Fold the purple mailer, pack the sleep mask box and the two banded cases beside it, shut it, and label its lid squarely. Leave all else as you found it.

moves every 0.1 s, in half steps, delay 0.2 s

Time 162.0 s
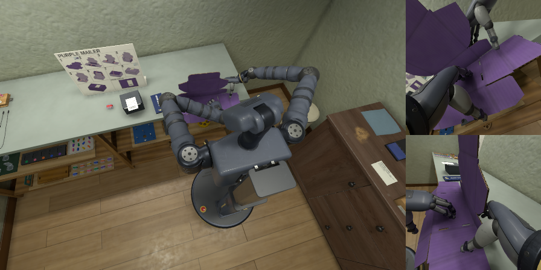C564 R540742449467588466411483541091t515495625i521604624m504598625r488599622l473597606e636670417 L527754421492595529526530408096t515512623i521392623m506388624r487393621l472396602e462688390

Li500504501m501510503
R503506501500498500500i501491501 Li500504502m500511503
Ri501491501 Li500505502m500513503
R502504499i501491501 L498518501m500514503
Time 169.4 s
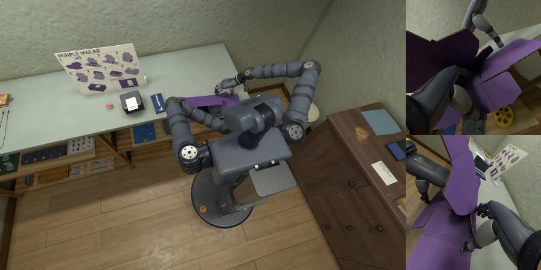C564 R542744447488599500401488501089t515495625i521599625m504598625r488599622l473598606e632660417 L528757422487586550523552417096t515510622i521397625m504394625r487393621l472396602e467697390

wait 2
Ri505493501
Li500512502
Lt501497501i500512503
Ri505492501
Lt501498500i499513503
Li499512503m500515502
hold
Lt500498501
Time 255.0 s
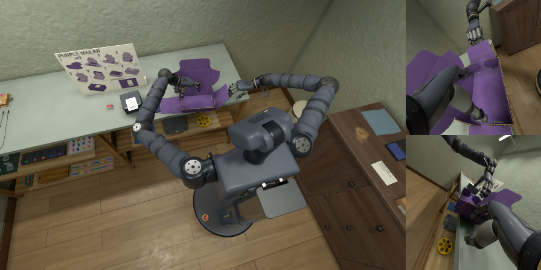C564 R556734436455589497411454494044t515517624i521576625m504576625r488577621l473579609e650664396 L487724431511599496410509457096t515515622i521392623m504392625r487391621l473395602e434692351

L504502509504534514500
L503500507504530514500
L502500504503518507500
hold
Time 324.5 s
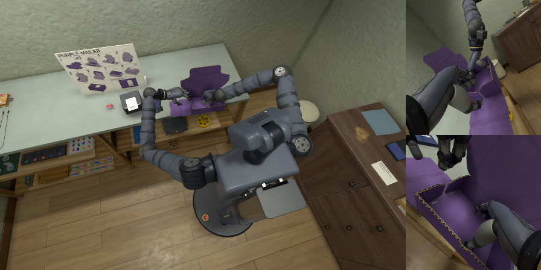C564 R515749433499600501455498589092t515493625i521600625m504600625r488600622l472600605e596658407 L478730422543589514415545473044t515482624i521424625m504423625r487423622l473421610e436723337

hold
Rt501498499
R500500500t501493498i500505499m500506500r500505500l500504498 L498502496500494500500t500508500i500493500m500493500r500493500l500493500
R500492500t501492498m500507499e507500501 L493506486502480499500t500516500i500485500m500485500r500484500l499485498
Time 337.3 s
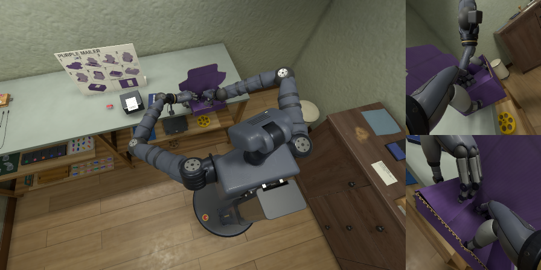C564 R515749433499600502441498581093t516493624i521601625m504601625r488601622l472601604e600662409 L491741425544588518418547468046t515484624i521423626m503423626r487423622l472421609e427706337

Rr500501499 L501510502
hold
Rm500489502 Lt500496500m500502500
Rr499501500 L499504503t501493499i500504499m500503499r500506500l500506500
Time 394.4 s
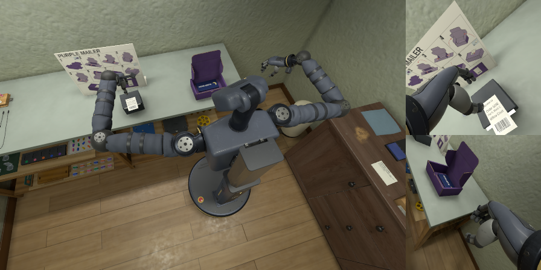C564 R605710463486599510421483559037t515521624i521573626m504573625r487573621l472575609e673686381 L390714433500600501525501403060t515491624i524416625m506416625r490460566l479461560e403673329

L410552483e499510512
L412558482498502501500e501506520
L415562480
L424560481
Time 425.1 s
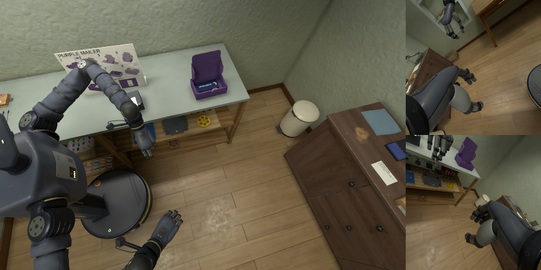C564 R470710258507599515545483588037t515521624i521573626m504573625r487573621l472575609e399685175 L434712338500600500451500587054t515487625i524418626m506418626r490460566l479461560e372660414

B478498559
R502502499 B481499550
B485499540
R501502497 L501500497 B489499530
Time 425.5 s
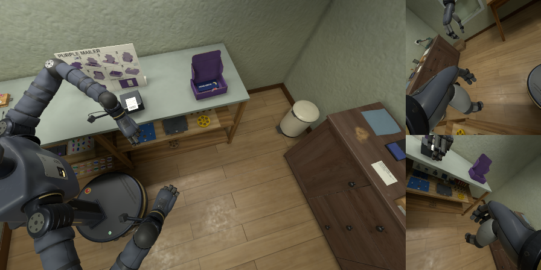C564 R465710280504599516526483595037t515521624i521573626m504573625r487573621l472575609e414685185 L414712352500600500434500575054t515487625i524418626m506418626r490460566l479461560e337660414

R501500497 B494499518
B500499507
R504500498 L504500498 B512499501
B525499501
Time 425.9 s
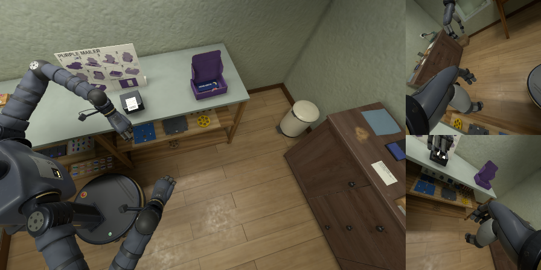C564 R462710288503599516519483597037t515521624i521573626m504573625r487573621l472575609e419686191 L406712356500600500429500570054t515487625i524418626m506418626r490460566l479461560e321660412

B532500504
B528500506
B515500504
hold
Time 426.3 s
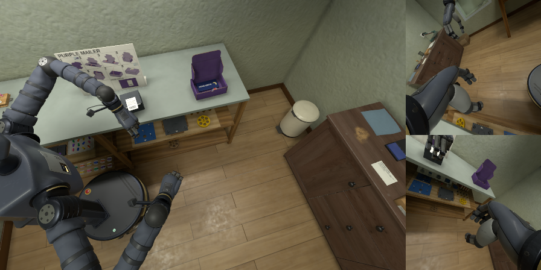C564 R471710295503599517519483597037t515521624i521573626m504573625r487573621l472575609e425686197 L415712363500600500429500570054t515487625i524418626m506418626r490460566l479461560e328660418

hold
L496496495
hold
hold
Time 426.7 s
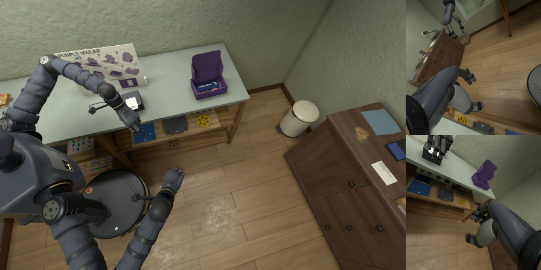C564 R471709297503599517518483597037t515521624i521573626m504573625r487573621l472575609e429686201 L415712364500600500428500570054t515487625i524418626m506418626r490460566l479461560e330660420

hold
R496498497
hold
hold
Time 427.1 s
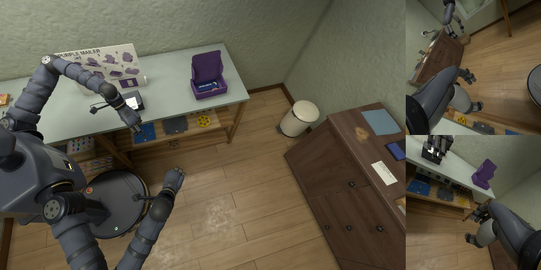C564 R472710297503599517519483597037t515521624i521573626m504573625r487573621l472575609e428686200 L416712365500600500429500570054t515487625i524418626m506418626r490460566l479461560e330660420

L475478532499492498500
L450452562497484495500
L437442572496482495500e398486524
L437446572496482495500
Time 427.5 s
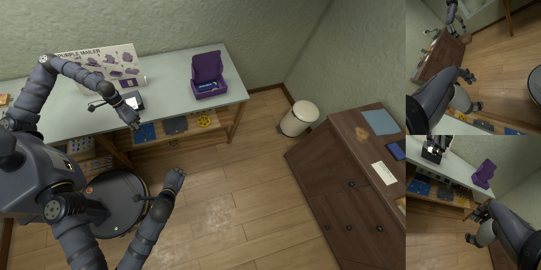C564 R472710297502599517519483597037t515521624i521573626m504573625r487573621l472575609e428686200 L412709369501600500426501567054t515487625i524418626m506418626r490460566l479461560e327659422

L440446570496482497500
L442446570496482497500
L440446570498482496500e414502501
L440446573498482496500e418500495
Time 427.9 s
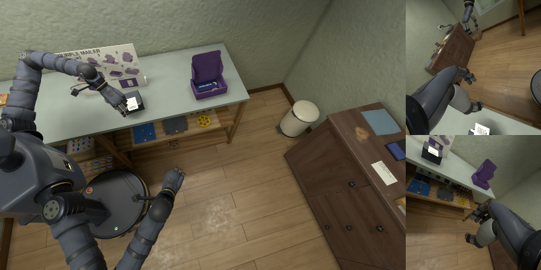C564 R472710297503599517519483597037t515521624i521573626m504573625r487573621l472575609e428686200 L399697385505600497417506556054t515487625i524418626m506418626r490460566l479461560e305658426

L440444570496482495500e423504492
L443446571496482495500e431508491
L441446572496482497500e438510490
L439448571498482496500e443510487
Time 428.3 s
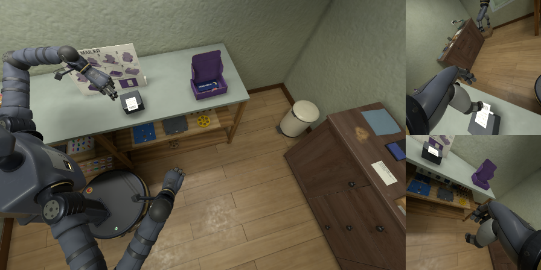C564 R472710297503599517519483597037t515521624i521573626m504573625r487573621l472575609e428686200 L386684400510599496411511544054t515487625i524418626m506418626r490460566l479461560e287659425

L432452568498480496500e442512485
L426460564498480496500e441516484
L423464561501478497500e442518481
L420466560501478497500e446518479
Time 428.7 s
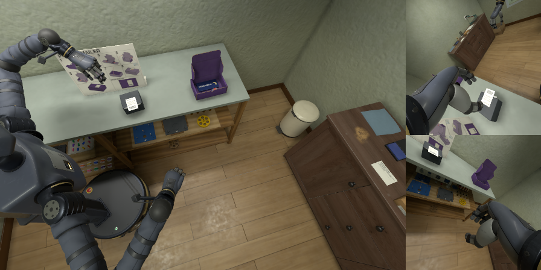C564 R472710297503599517519483597037t515521624i521573626m504573625r487573621l472575609e428686200 L372674415514599495406515530054t515487625i524418626m506418626r490460566l479461560e273662422

L418466561499478498500
L418466561499478498500
L418466561501478497500
L420466560501478497500
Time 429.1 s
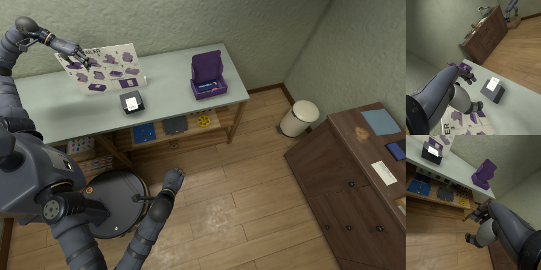C564 R472710297503599517519483597037t515521624i521573626m504573625r487573621l472575609e428686200 L354666429517598498402517514054t515487625i524418626m506418626r490460566l479461560e261666418

L420468560499478498500
L421470562499478498500
L424482567499480498500
L426496573498482496500
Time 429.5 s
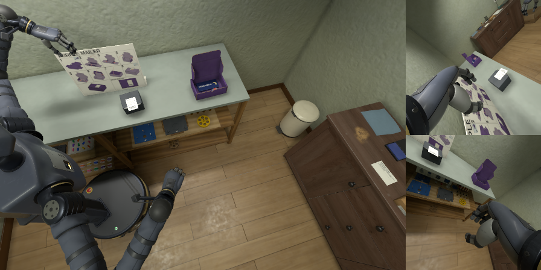C564 R472710297503599517519483597037t515521624i521573626m504573625r487573621l472575609e428686200 L336659442520598500402520497054t515487625i524418626m506418626r490460566l479461560e254670414

L431508579496484497500
L433514583496484497500
L435516582496484497500
L436518579496486497500e502492499
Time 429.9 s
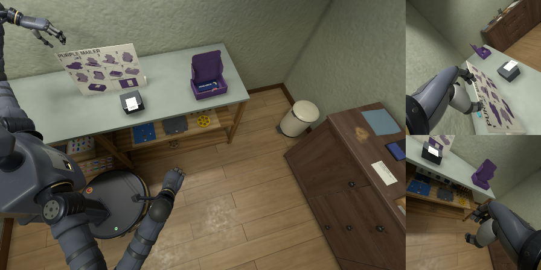C564 R472710297503599517519483597037t515521624i521573626m504573625r487573621l472575609e428686200 L320659459523597501404523483054t515487625i524418626m506418626r490460566l479461560e252672413

L441526577496488497500
L449538571497488499500
L467566562497490499500
L481586553497492499500
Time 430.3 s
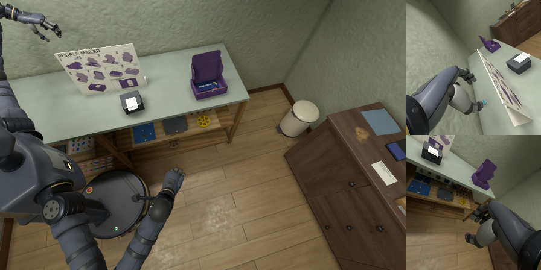C564 R472710297503599517519483597037t515521624i521573626m504573625r487573621l472575609e428685200 L306664476525597500407524473054t515487625i524418626m506418626r490460566l479461560e252671413

L485596547498494501500
L488596545498494501500
L497596539499494498500
L505596533502494499500
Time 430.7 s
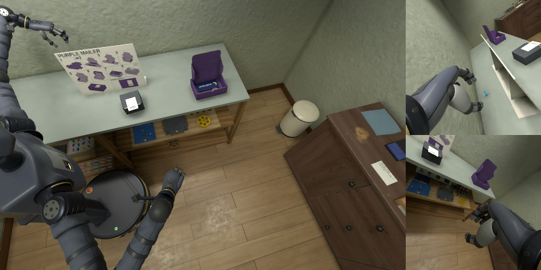C564 R472710297503599517519483597037t515521624i521573626m504573625r487573621l472575609e428686200 L302683487525597499409524467054t515487625i524418626m506418626r490460566l479461560e252674413

L512600525503496501500
L522600518503496501500
L527602516504496500500
L527602516504496500500
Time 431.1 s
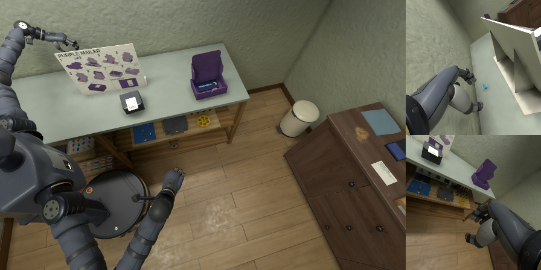C564 R472710297503599517519483597037t515521624i521573626m504573625r487573621l472575609e428685200 L303704494525597500410524464054t515487625i524418626m506418626r490460566l479461560e251678413

L526602517505496502500
L525594515505496502500
Re502500499 L515558508e511500508
hold
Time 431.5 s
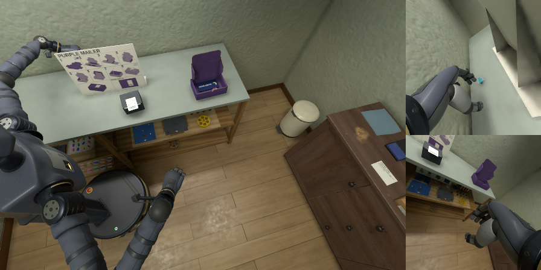C564 R472710297503599517519483597037t515521624i521573626m504573625r487573621l472575609e428685200 L309727498524597504411524462054t515487625i524418626m506418626r490460566l479461560e252681414

L500498500
hold
L505502502
L530510512500496500500
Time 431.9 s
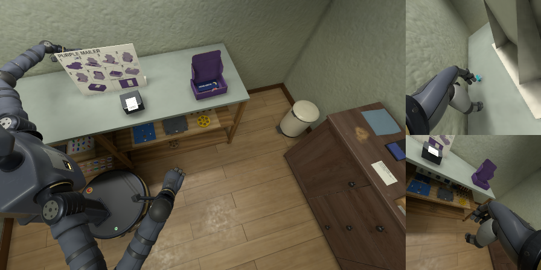C564 R472710297503599517519483597037t515521624i521573626m504573625r487573621l472575609e428685200 L310731498524597505411524462054t515487625i524418626m506418626r490460566l479461560e254681415

L556518524500492500500
L569520529501490502500
L569522529503488501500
L559522527503490501500
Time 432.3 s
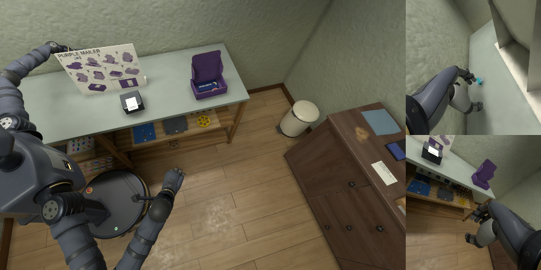C564 R471710297503599517519483597037t515521624i521573626m504573625r487573621l472575609e428686200 L318734502524597506412524458054t515487625i524418626m506418626r490460566l479461560e258682418

L549522523503492501500
L544522519503494501500
L537522518503494501500
L523514511
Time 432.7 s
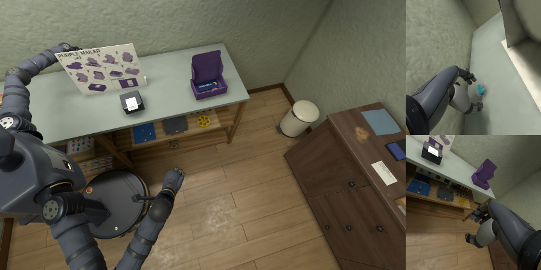C564 R472710297503599517519483597037t515521624i521573626m504573625r487573621l472575609e428686200 L331739508522597509415524453054t515487625i524418626m506418626r490460566l479461560e268683423

hold
hold
hold
hold
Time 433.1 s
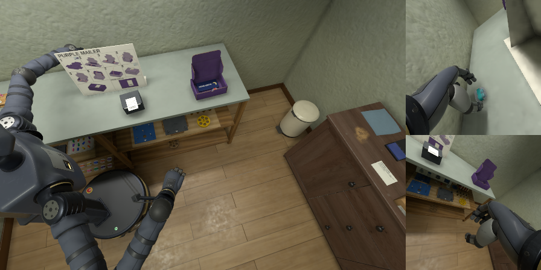C564 R472710297503599517519483597037t515521624i521573626m504573625r487573621l472575609e428686200 L335742510522597510416524451054t515487625i524418626m506418626r490460566l479461560e273685425

L504512503500498500500
L504526505e511518504
L504532505498498501500e512526501
L504528505
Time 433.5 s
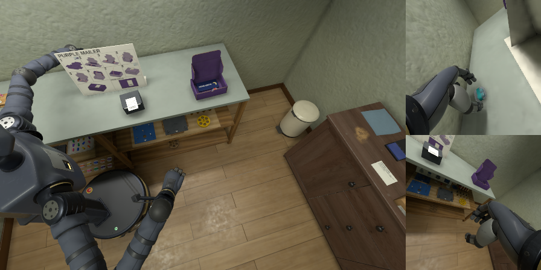C564 R472710297503599517519483597037t515521624i521573626m504573625r487573621l472575609e428686200 L335743510522597510416524451054t515487625i524418626m506418626r490460566l479461560e273685425

L504516503500498500500
L502508499
hold
hold
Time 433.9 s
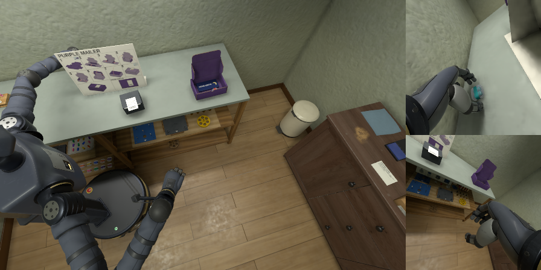C564 R472710297503599517519483597037t515521624i521573626m504573625r487573621l472575609e428686200 L336747511522597510417524449054t515488624i524418626m506418626r490460566l479461560e276689425

L500510500t501495500i500504500m500505500
Lt500487500i500512500m500513500
Li500512500m500513500
L503510501t500489500i500513500m500513500
Lt500490500i500506500m500503500
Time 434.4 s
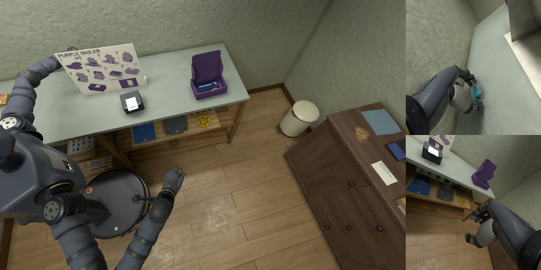C564 R472710297503599517519483597037t515521624i521573626m504573625r487573621l472575609e428686200 L336748511521597510417523449039t515481625i524426626m506427626r490460566l479461560e276689425

Lt500502500m500500499
Lt501495499i499503499m500505498r500500499l500500499
L500504500t501493498i499504499m500507498r500500497l500499498
L500500500t501491498i499505498m500507498l500500497
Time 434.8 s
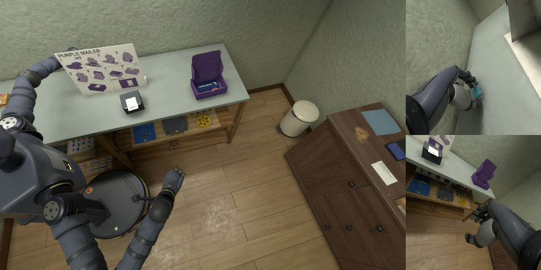C564 R472710297503599517519483597037t515521624i521573626m504573625r487573621l472575609e428686200 L336748511522597510417524449031t515478625i524432626m507430626r490460566l479461560e276689425

L500496500i500505499r500500497l500500497
L497490499m499505499r500500498l500499498
L494480496
L488470493m500505499r500499498l500499499
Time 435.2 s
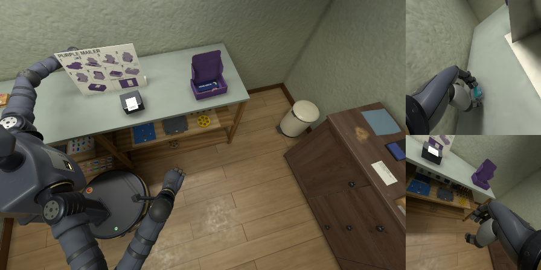C564 R472710297503599517519483597037t515521624i521573626m504573625r487573621l472575609e428686200 L336747511522597510417524449027t515476624i524435625m507433625r490460563l479461556e276689425

L475460485500502500500t500496499i499503499m500503499
L465458481498504501500t500496499m500503499l500500499
L474472488t499501502i500499501m500499501r500501505l501501504
Lt499501502i501498501
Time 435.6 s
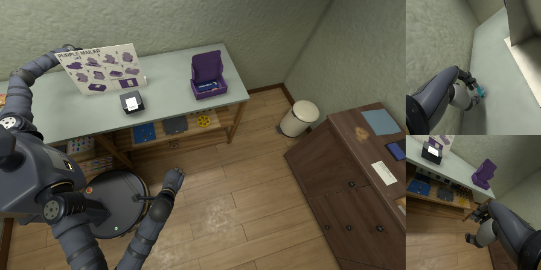C564 R472710297503599517519483597037t515521624i521573626m504573625r487573621l472575609e428686200 L332740509521597510416523450014t516468623i523439624m506439624r490459561l478460555e270686424

L502502499t500502501m500500501
Lt501493498i500504499m500504499r499500499l500500499
Lt500504500i500495500m500495500r500500501l500500501
L500500500496498506500t500514501i500486501m500485501r500500501
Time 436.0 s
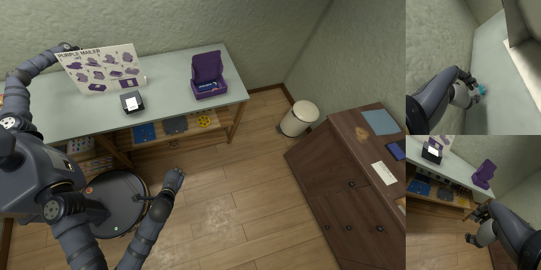C564 R472710297503599517519483597037t515521624i521573626m504573625r487573621l472575609e428686200 L330738508521597509416523451015t515469624i524438625m506439625r490460566l479461559e267685422

L503502501491496513500t499524501i500477501m500477501
L506504504490496516500t500526500i500475500m500475500
L504506503491496518500t500527500i500474500m500474500
L503504501493498512500t500523499i500478499m500477500
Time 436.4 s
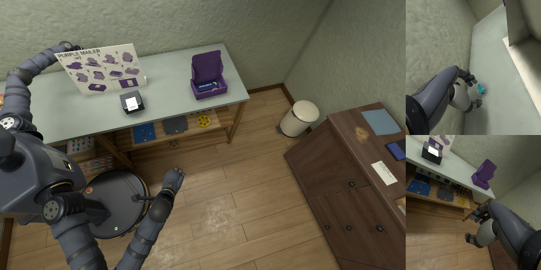C564 R472710297503599517519483597037t515521624i521573626m504573625r487573621l472575609e428686200 L330738507515599505416515448048t515484625i524421626m506421626r490460566l479461560e269684423

L500504500494498507500t500515498
L500506500i500495498
L501506502501500502500i500498499
L503506501
